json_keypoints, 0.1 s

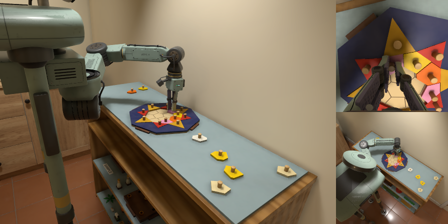R 648 57 44, 0 0 -100, -17 -99 0, 11. Base. Camera 71 -745 457, 52 75 -41, 84 -55 5
{"arm": {"points": [648.2, 57.6, 164.4, 651.0, 72.4, 44.4, 645.8, 42.3, 44.4]}, "base": [0.0, 0.0, 0.000]}

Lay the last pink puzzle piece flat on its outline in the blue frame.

{"arm": {"points": [648.2, 57.6, 163.4, 652.2, 77.8, 43.4, 644.7, 36.8, 43.4]}}
